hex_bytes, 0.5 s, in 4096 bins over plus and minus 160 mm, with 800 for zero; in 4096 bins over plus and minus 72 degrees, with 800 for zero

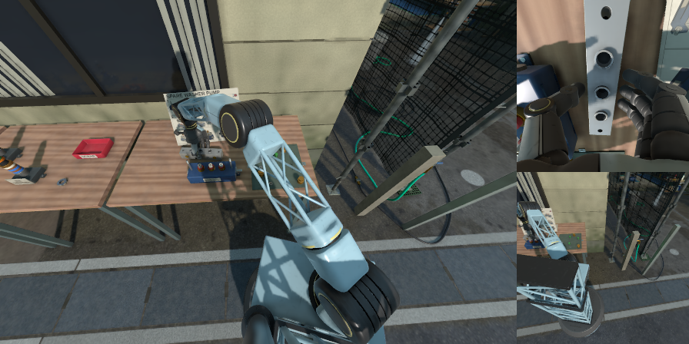R -338 758 684, 0 100 -1, 6 1 100, 61, tips 0 -44 176, 30 41 178, 0 41 178, -30 41 178. Base. Camera 1625, 0 82 57, 100 0 0

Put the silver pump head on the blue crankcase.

804802817800800800B618008468028007B78018007B38018007B3801800800800
